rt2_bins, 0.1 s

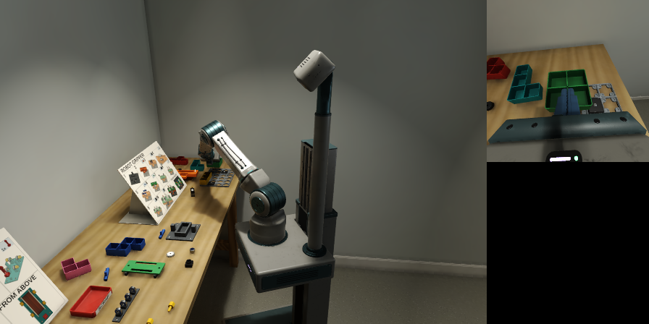R 157 -753 80, -30 -74 -59, -92 38 0, 1. Base. Camera 416 1083 771, -22 -91 -35, -97 24 -2

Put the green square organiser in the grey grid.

0 128 128 122 128 128 128 255 128 128 128
